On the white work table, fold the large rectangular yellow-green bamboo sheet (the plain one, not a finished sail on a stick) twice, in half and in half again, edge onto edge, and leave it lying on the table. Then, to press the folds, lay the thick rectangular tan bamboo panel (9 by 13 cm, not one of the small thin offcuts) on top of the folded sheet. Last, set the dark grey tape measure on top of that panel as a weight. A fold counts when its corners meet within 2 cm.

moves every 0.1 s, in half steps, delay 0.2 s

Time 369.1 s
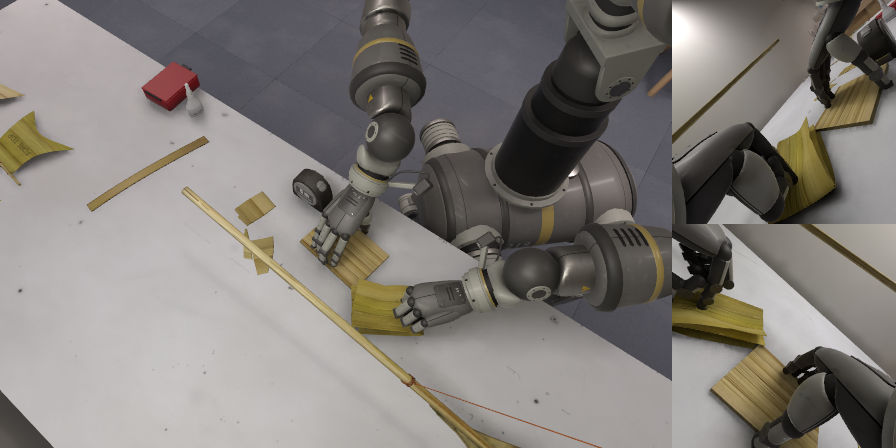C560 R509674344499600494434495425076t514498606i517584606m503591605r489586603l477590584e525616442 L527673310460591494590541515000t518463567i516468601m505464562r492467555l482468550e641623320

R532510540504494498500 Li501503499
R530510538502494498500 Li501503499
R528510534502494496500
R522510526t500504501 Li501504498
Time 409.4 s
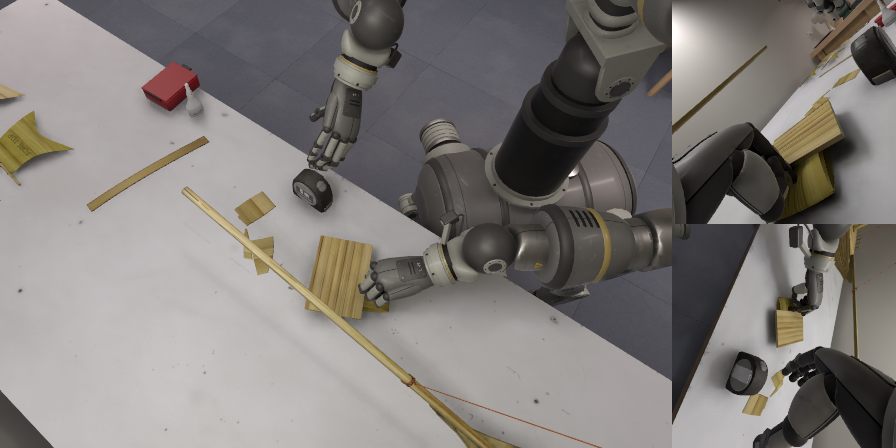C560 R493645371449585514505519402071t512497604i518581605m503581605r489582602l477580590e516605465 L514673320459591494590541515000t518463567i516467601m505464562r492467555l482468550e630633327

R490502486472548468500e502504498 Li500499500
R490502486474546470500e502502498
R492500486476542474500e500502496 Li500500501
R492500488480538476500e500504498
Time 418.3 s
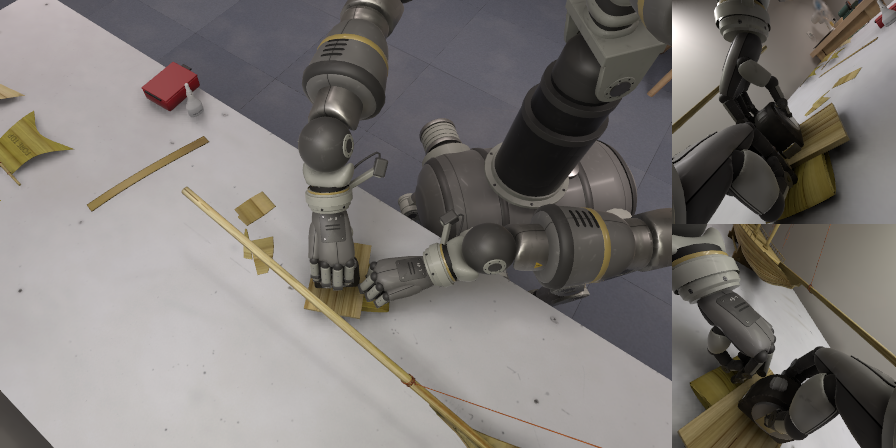C560 R502661323501600494509494401026t512518605i518557605m503557605r490557603l477557592e524601419 L514673320459591494590541515000t518463567i516467601m505464562r492467555l482468550e630633327

hold
Ri500501500m500501500r500501500l500502500
Rt500500499i500501500m500501500r500501500
Rt500498500i500503500m500503500r500503500l500504500 Li499498501
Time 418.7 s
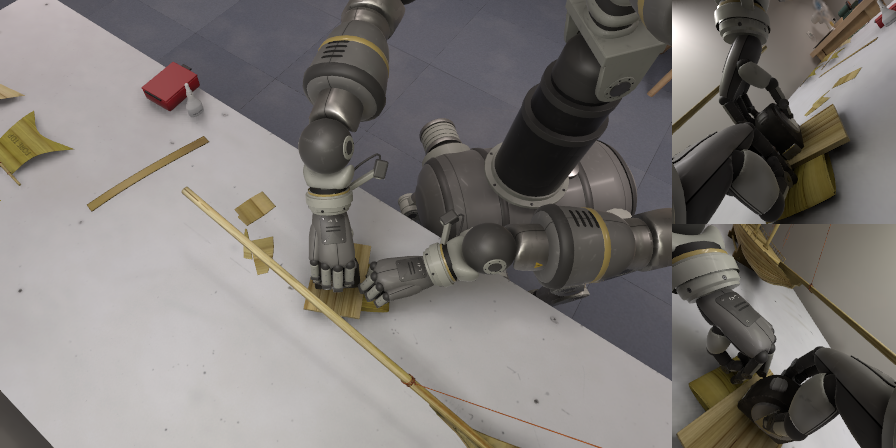C560 R502661323501600494509494401030t512516605i518559605m503558605r489558603l477558592e524601419 L514673320459591494590541515000t518463567i516467601m505464562r492467555l482468550e630633327

Rt500495500i500506500m500506500r500507500l500508500
Rt501494500i500506500m500507500r500508500l500509500
Rt501498500m500504500
Rt501501500m500502500
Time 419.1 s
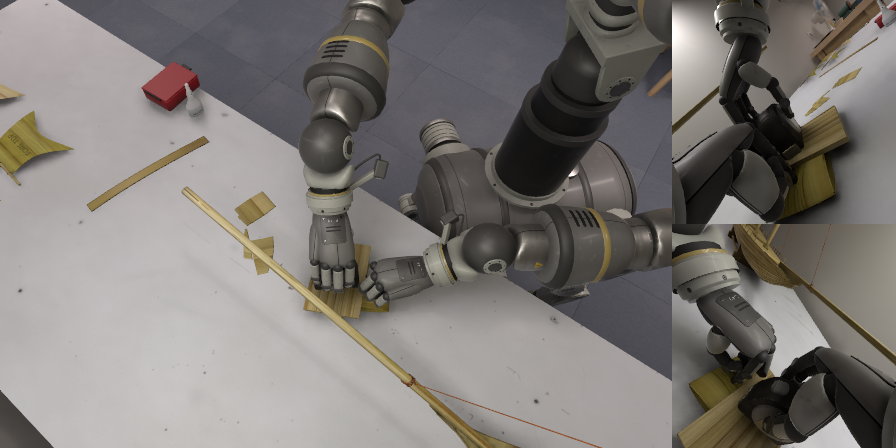C560 R502661323501600494509494401038t512513605i518563606m503563605r489563603l477564592e524601419 L514673320459591494590541515000t518463567i516467601m505464562r492467555l482468550e630633327

Rt500502500
hold
Rt500501500r500500499
Li499497501
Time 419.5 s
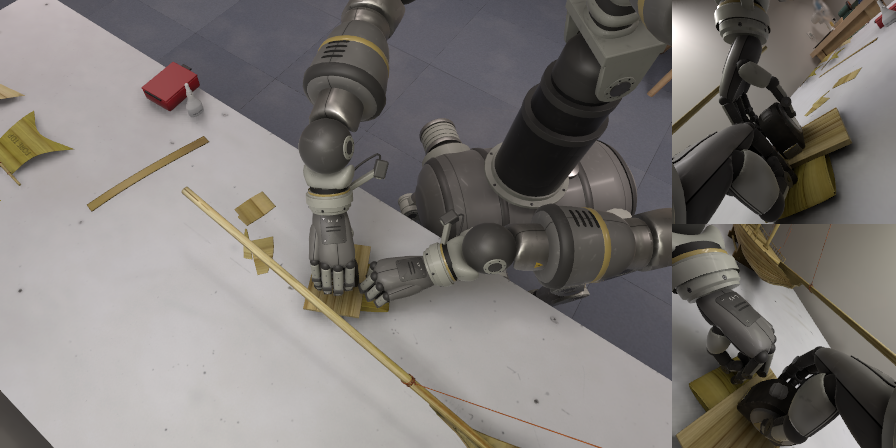C560 R502661323501600494509494401041t513512604i518566606m503566606r489567603l477568592e524601419 L514673320459591494590541515000t518463567i516467601m505464562r492467555l482468550e630633327

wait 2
L502508500
L504506500i499498501
L504506500i499499501
L504504500
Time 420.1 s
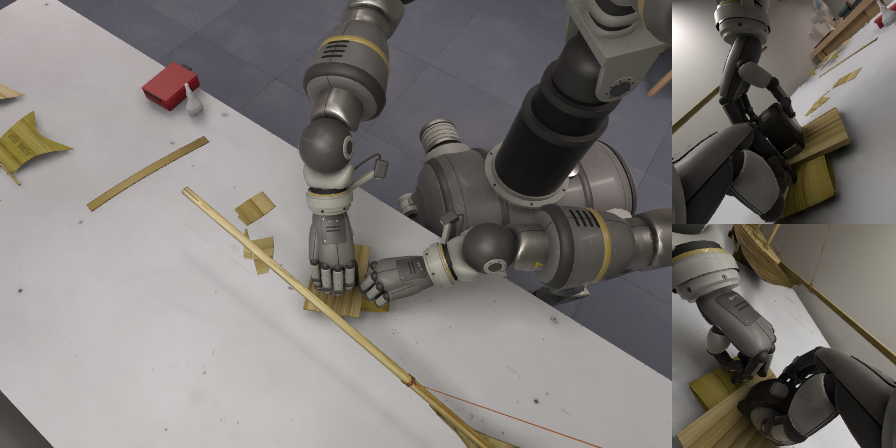C560 R502661323501600494509494401041t513512605i518566606m503566606r489567602l477568592e524601419 L514673320459591494590541515000t518463567i516466601m505464562r492467555l482468550e631632327

L504502500i500501500
Rt500501500 L504502500
L506502500
L506502500
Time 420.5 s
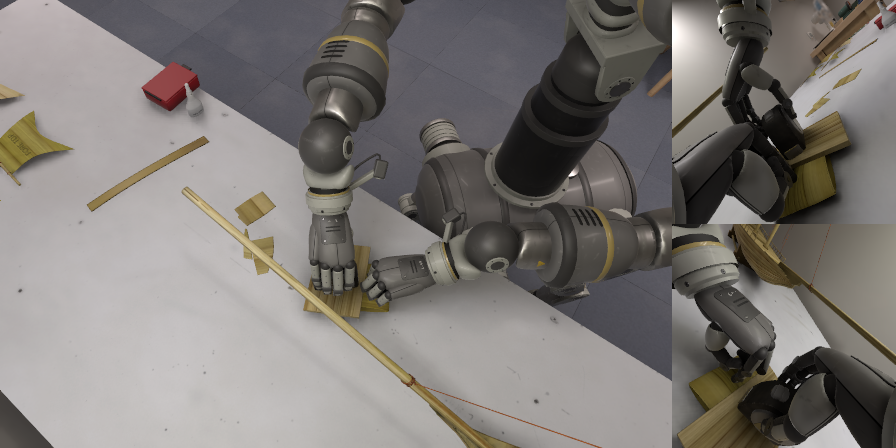C560 R502661323501600494509494401041t513512605i518566606m503566606r489567602l477568592e524601419 L515672320459591494590541515000t518463567i515465602m505464562r492467555l482468550e631632327

L504502500
Rt500502500
hold
Li500503498
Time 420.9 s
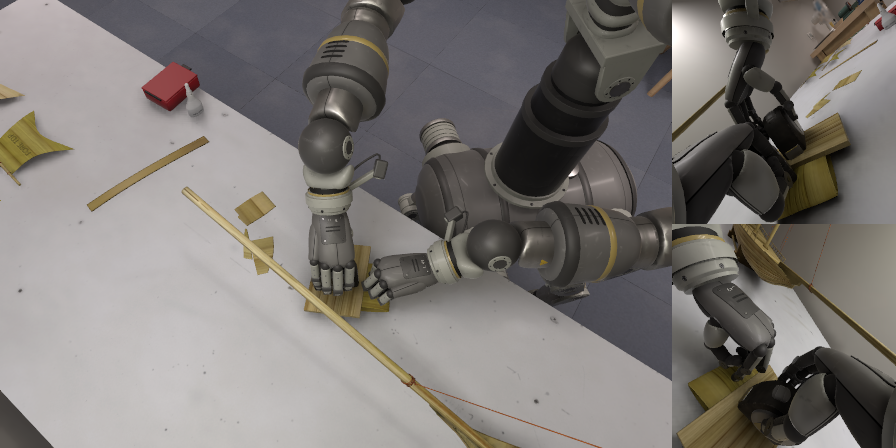C560 R502661323501600494509494401041t513512605i518566606m503566606r489567602l477568592e524601419 L515671320459591494590541515000t518463567i515464603m505464562r492467555l482468550e632632327

Rt500502500i500499500m500499500r500499500
R496502502496500494500l500499500
R490504506492502486500l500500499
R488504508490504482500r500499500l500499500e500506504 Li501504498
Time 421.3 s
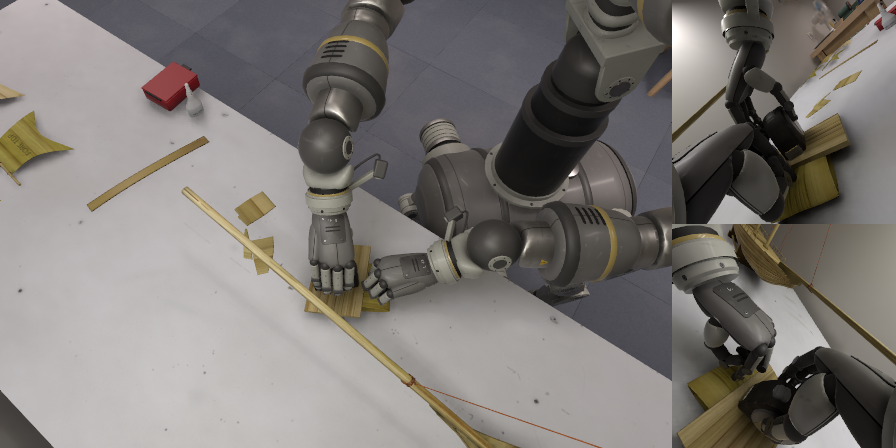C560 R502661323504600492509492401039t513513605i518565606m503565606r489566602l477568592e524602419 L515671320459591494590541515000t518463567i515464602m505464562r492467555l482468550e632632327

R488504506490504484500e498502502 Li501505498
R492502502494502490500l500499500
Li501506497
hold
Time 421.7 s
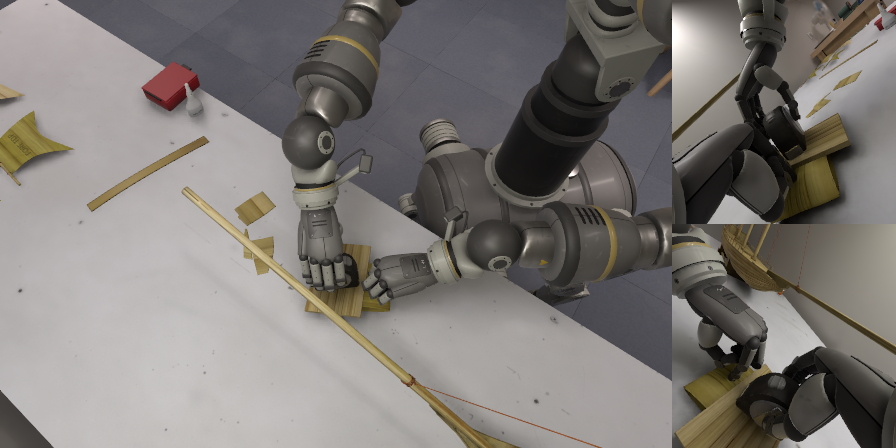C560 R500662324513598487506486401038t513514605i518565606m503565605r489565602l477567592e524602419 L515671320459591494590541515000t518463567i516465602m505464562r492467555l482468550e632632327

Rt500502500i500498500m500498500r500499500l500499500
Rt500505500i500494500m500494500r500495500l500496500
Rt500508500i500491500m500491500r500492500l500492500
Rt500510500i500489500m500489500r500490500l500490500
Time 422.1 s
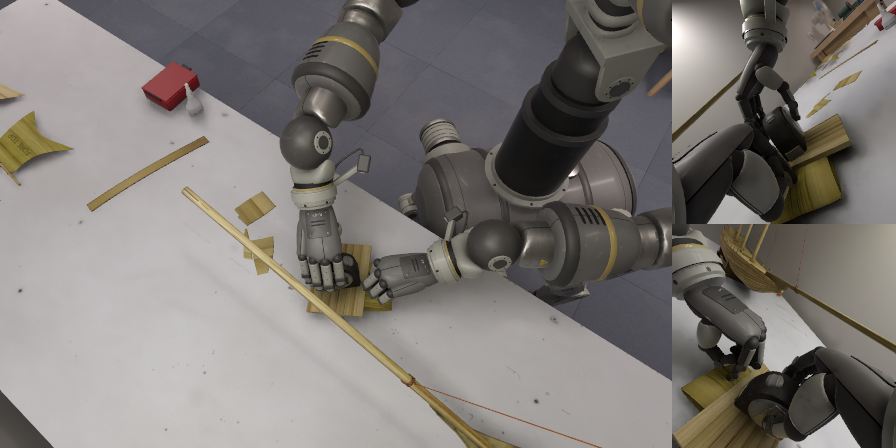C560 R500662324513598486506486401032t513517605i518561606m503561606r489563602l477564592e525602419 L515671320459591494590541515000t518463567i516467601m505464562r492467555l482468550e632632327

Rt501508498i499497499m500499499r500495500l500495500
Rt502521494i499492497m500498498r500498500 Li501504498
Rt503533487i499487495m500495497r500497499
Ri500485495m501493497
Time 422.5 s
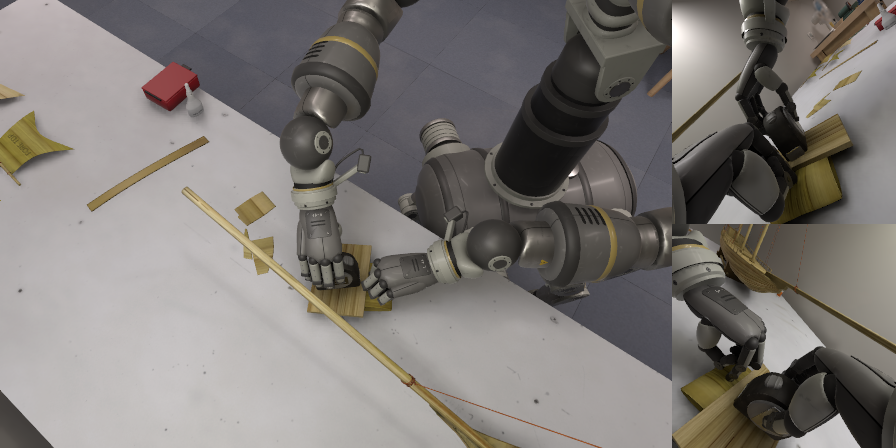C560 R500662324513598487506486401028t513518605i517559605m503559605r489558602l477557592e524602419 L515671320459591494590541515000t518463567i516467601m505464562r492467555l482468550e632632327

Rt502532487i500481494m501490496r501495499l500499500
R502500498500500502500t502531488l500497500 L506502500
R504498498502502504500m500490497 L508498500
R504498498504502506500 L508496500
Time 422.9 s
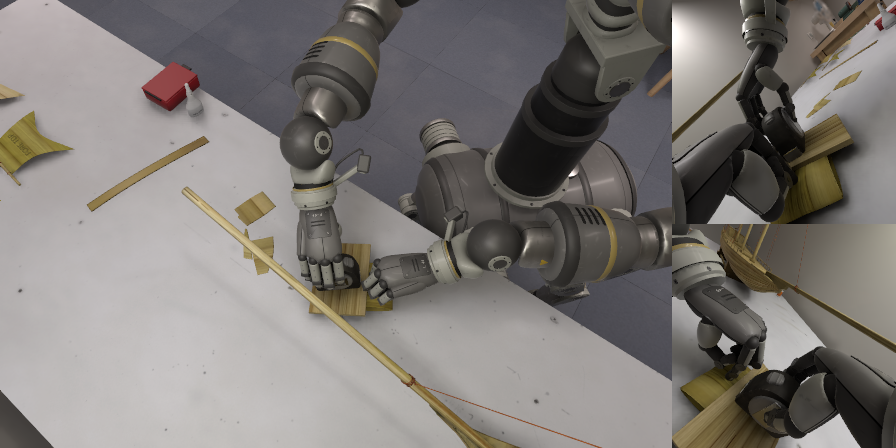C560 R500662324513598487506486401026t514520604i518559605m504559605r489559602l477556592e524603419 L515671320459591494590541515000t518463567i516468601m505464562r492467555l482468550e632632327

R502500498504502506500 L508494500
R504500498504500504500 L514494500i500502499
R504498498504500504500 L522496500
R504498496504502506500 L526498500i499495503
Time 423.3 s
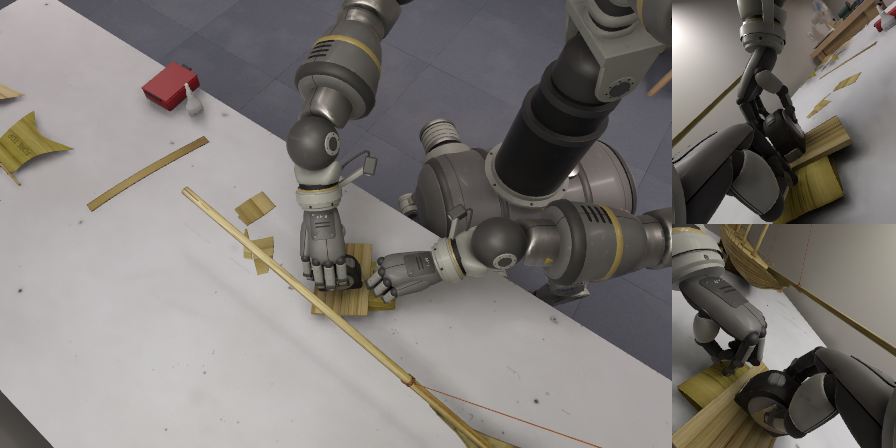C560 R501662323509599489505489401026t514520604i518559605m503559605r490559602l477555592e524602420 L517670320460591494590541515000t518463567i516470600m505464562r492467555l482468550e634631327

R504500496502502506500 L526500500i498492504
R506500498502502506500 L524506500i499495502
R506500498504502504500 L520512500i499496502
R506500498504502502500 L512516500
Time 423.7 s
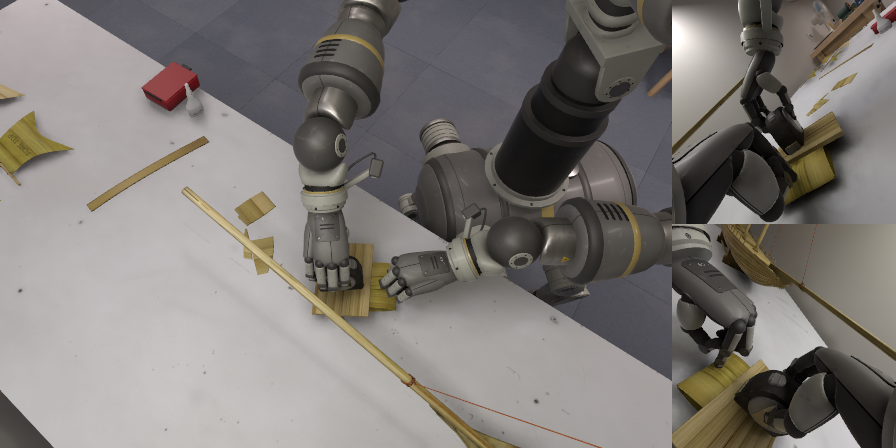C560 R501661323505600491504491400026t514520604i518559605m503559605r490559603l477554592e523601420 L523670320460591494590541515000t518463567i515463604m505464562r492467555l482468550e639628328

R506502496502504502500 L506520500
R506500498 L502520500
R506500498500504500500t501531487i499482495r500494498 L502520500i500498501
R504500496
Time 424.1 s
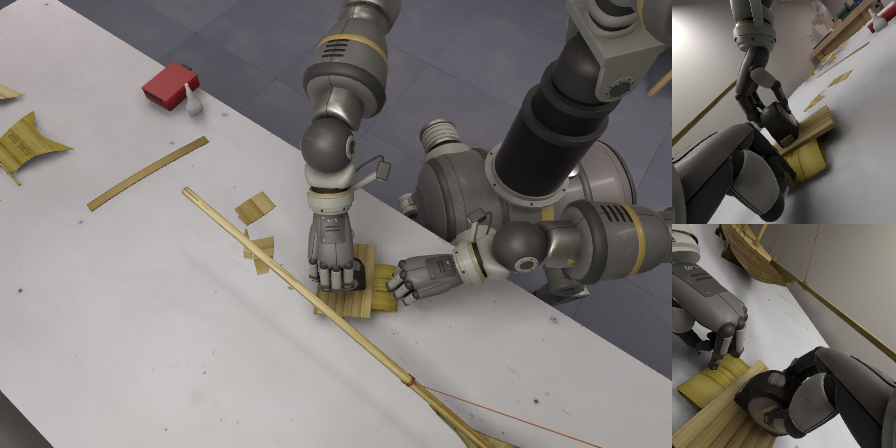C560 R503661322503600493502493400026t514520604i518559605m503559605r490559603l477554592e523600420 L525673320459591494590542515000t518463567i515461604m505464562r492467555l482468550e640628329

R504502496502504500500
R506502496502504500500
R506500496502504500500
R506500496500504498500 Li499498501
